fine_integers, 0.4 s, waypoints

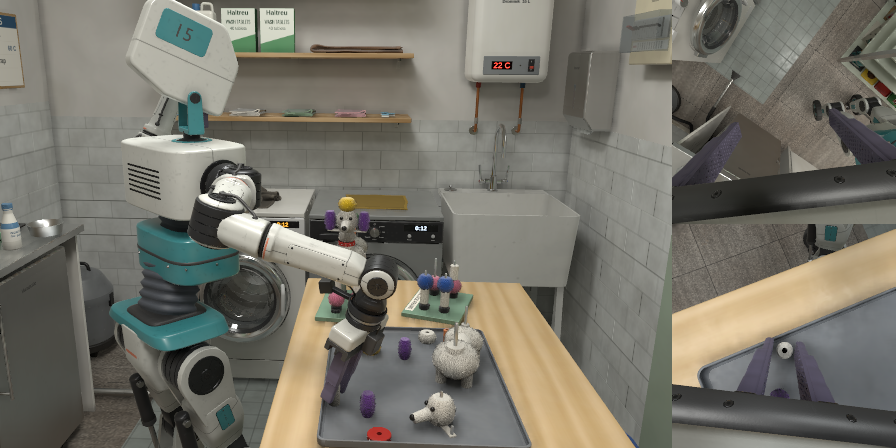R -9 -619 36, -8 34 -94, 97 23 0, 31. L 350 476 437, 0 0 -100, 0 -100 0, 128. Base. Camera -689 -1346 621, 66 71 -25, 73 -68 1
-893,-61853,3609,-17626,-22326,-3167,3121,34998,47643,43721,-31409,7,-7,12800,0,0,0

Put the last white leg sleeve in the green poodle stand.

-872,-61857,3607,-17637,-22335,-3153,1121,34998,47642,43716,-31408,5,-7,12800,-20,-1,1
